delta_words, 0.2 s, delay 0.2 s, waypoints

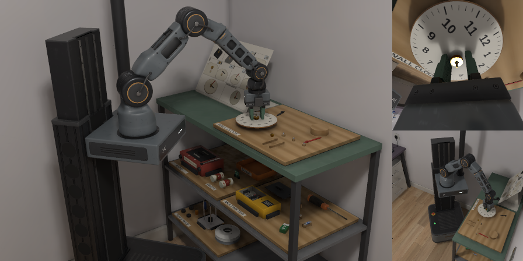R 220 708 1806, 1 100 0, 100 -1 8, 31. Base. Camera 765, -1 39 92, 100 4 0

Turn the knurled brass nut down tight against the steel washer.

R right 0 ccw 55 B500500500
